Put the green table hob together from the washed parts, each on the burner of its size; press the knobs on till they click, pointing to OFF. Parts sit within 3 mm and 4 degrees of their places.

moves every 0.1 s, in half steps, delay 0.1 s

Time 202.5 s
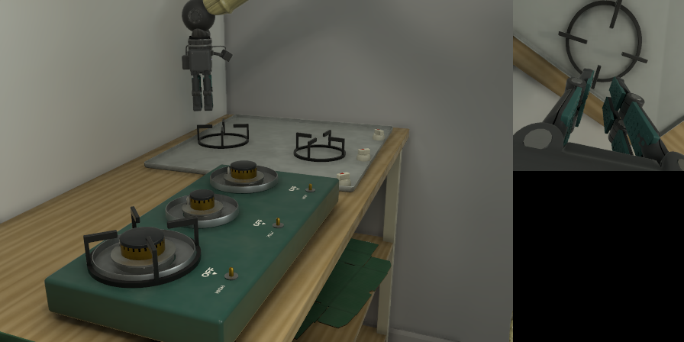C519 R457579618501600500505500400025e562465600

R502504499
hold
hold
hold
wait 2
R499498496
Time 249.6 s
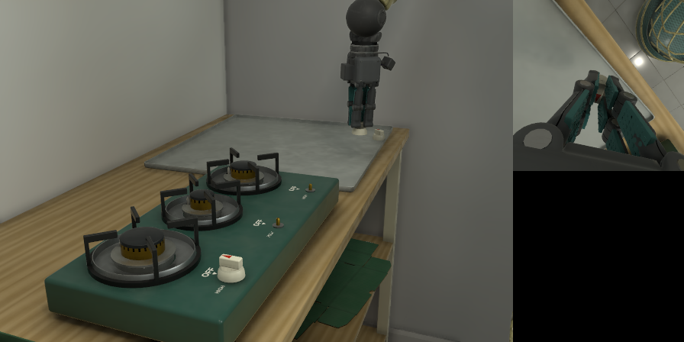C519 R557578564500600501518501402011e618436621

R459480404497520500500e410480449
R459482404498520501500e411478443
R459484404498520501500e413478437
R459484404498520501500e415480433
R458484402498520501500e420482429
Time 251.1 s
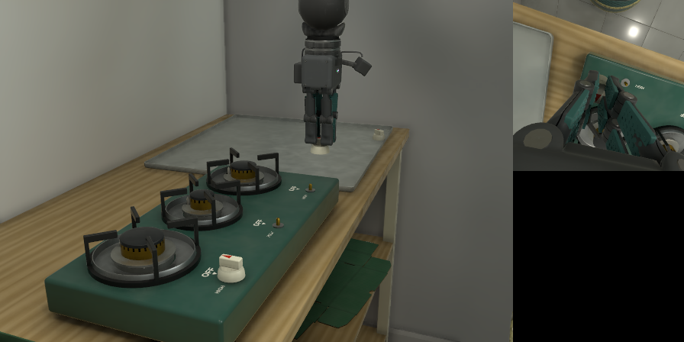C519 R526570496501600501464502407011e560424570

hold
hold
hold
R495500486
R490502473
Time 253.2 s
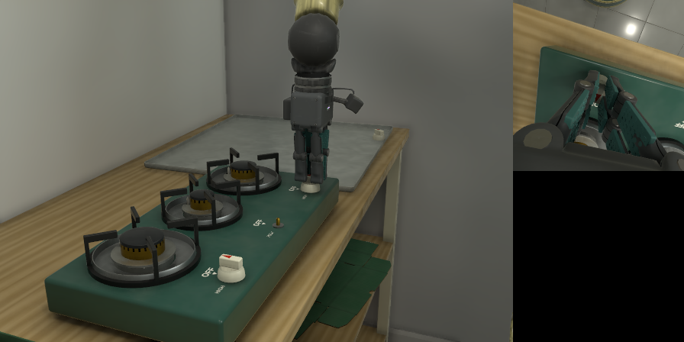C519 R521583483500600501462501407011e546432554

R500530500
R500534500
R500538500
hold
hold
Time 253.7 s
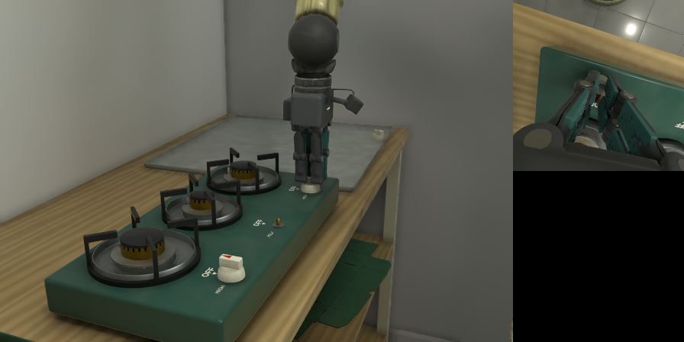C519 R521584483500600501462501407011e546432554

R499528498
R499520498
R499512498
R499504498e498504501
R500500500e501502504
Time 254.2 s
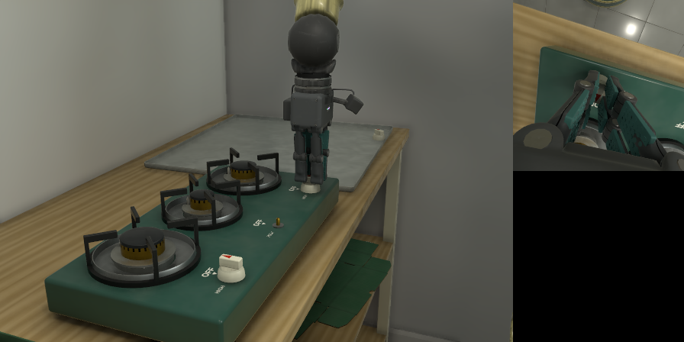C519 R521584483500600501462501407011e546432553

R500496500e501500502
Re500498500
hold
hold
hold
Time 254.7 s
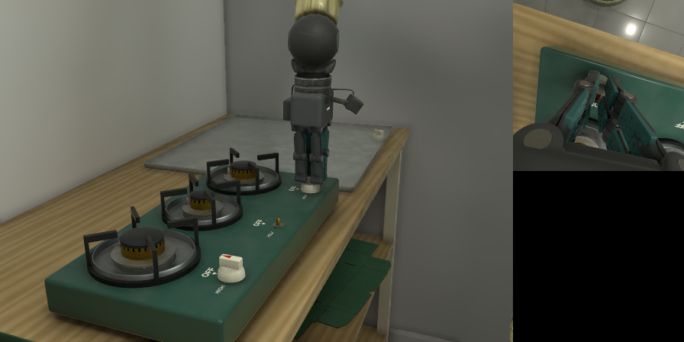C519 R521584483500600501462501407011e546432554

R500496500500500500512
hold
hold
hold
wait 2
R502490499
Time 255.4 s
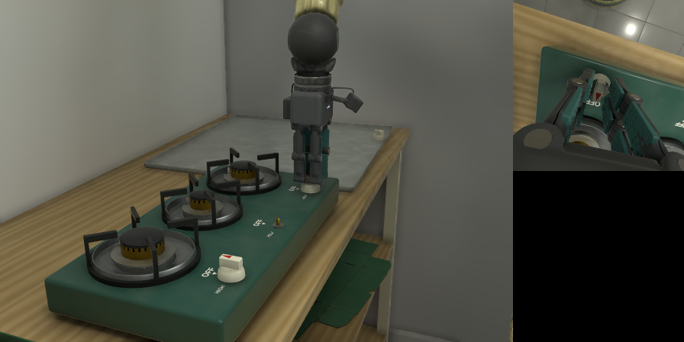C519 R521583483500600501462501407023e546432554

R502476499
R502460506e523480518
R507450517500500500512e534476534
R518456543502502499500e545472549
R529466568500506500500e555474564
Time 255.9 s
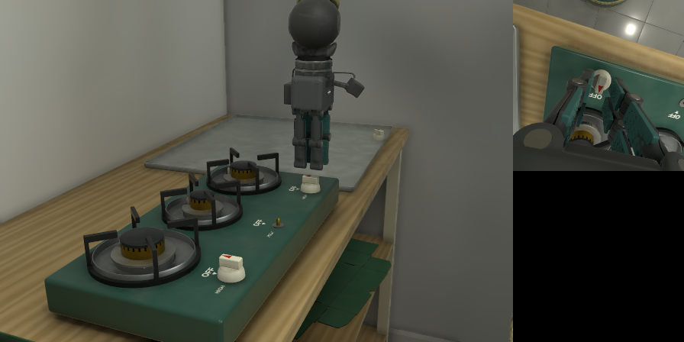C519 R522577484500600501462501407023e551427558

R537480587500510500500e561480575
R540490594502512499500e561486575
R540500597502514499500e561492572
R540506597502514499500e563496571
R541508599502516499500e565500571
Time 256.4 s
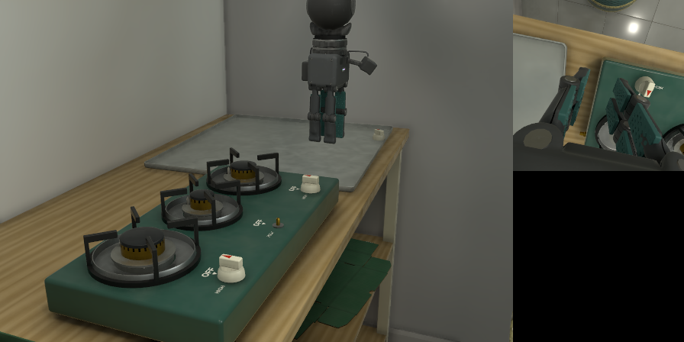C519 R532570507500600501454501411035e568422578

R541508599500516500500e569502569
R541508599500514500500e572504567
R540510597503514500500e575506564
R541510596503516500500e578510562
R542508598502516499500e584510560
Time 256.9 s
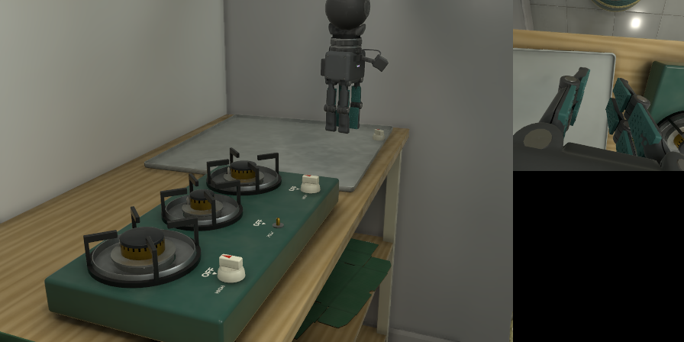C519 R543572534500600500442500419035e588424598

R541508599502514499500e587510556
R541508599502514499500e589512550
R538508598504516499500e587510543
R538508598504516499500e587508536
R541508599502514499500e584504529
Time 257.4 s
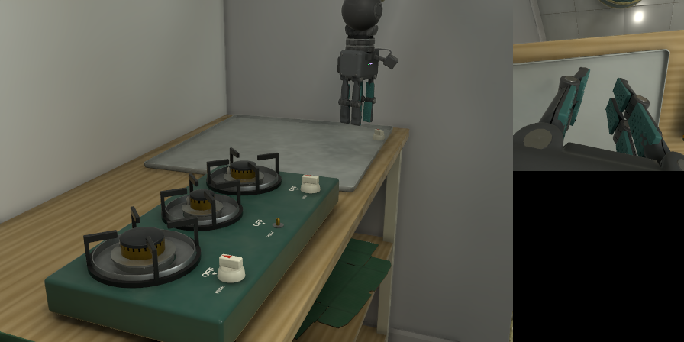C519 R555575560500600500431500428035e614428614

R541508599502514499500e561480503
R541508599503514498500e520444466
R540508597503514498500e491428445
R538504598504516499500e481434445
R540504597503516500500e480450455
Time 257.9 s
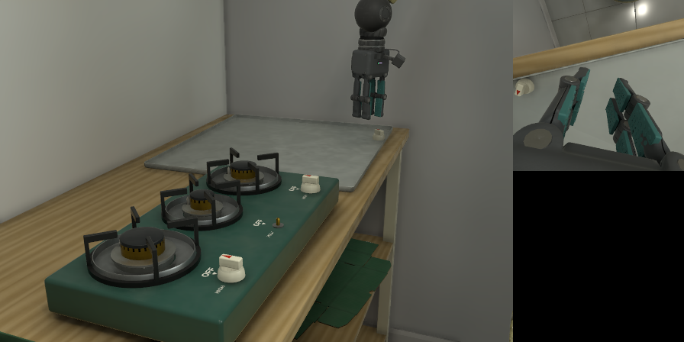C519 R565577584501600499423500437035e627420612

R542508600502514499500e484468467
R541512599502514499500e489484481
R537514589502514499500e490494493
R530514577502514499500e490502500
R523520557502514499500e489514508
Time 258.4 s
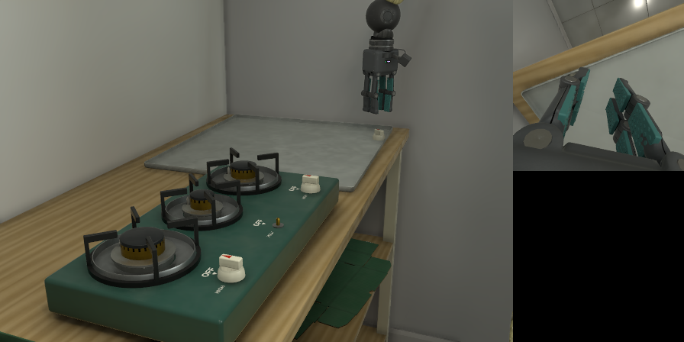C519 R577580613500600500414500450035e626413606

R517526542502512499500
R512524524502508499500
R504518509501506502500
R500508500
hold
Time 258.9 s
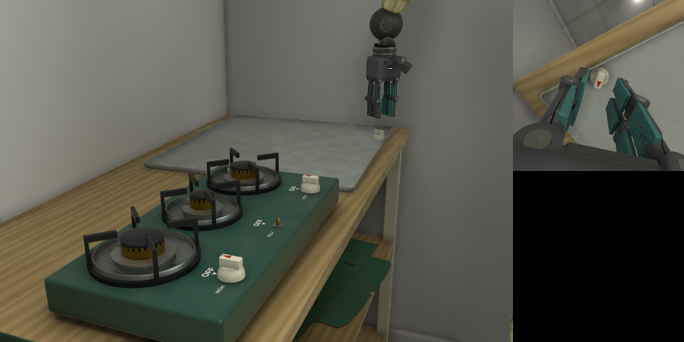C519 R581586623500600500409500458035e624417609

R500496497502500499500
hold
hold
R499518498
R497536500500498500500
